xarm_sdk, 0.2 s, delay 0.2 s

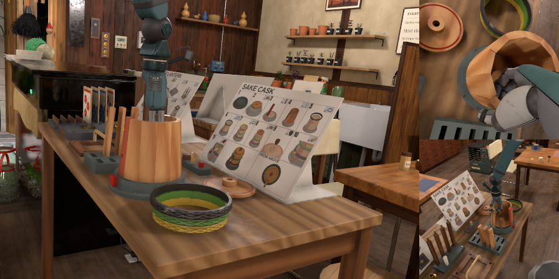R 489 306 156, 11 59 -80, -15 -79 -60, 15, tips 16 45 123, 23 73 99, 5 75 104. Base. Camera 360 -691 323, 26 94 -20, 96 -25 9
arm.set_servo_cartesian([489.1, 305.7, 155.7, -143.0, 0.0, -10.7])
arm.set_gripper_position(129)
arm.move_thumb(16.3, 44.7, 122.6)
arm.move_index(22.9, 73.0, 99.0)
arm.move_middle(5.2, 75.5, 104.3)
base.move(0.0, 0.0, 0.0)

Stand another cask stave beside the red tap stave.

arm.set_servo_cartesian([487.8, 306.4, 185.6, -143.1, 0.0, -9.2])
arm.set_gripper_position(125)
arm.move_thumb(16.5, 45.2, 122.7)
arm.move_index(22.9, 72.7, 99.0)
arm.move_middle(5.2, 75.6, 104.3)
